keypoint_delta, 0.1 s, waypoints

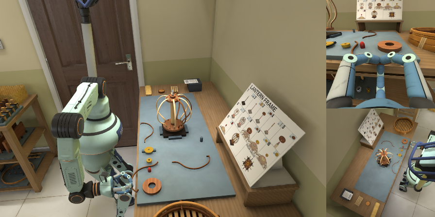R -182 823 686, 99 -1 16, 14 50 -85, 5, tips 0 -10 131, 7 2 131, -12 7 132. Base. Camera 851, -2 52 86, 100 5 0

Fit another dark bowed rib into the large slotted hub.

R510459500501504496499500504t500504498i492498494m509495494 B500500500
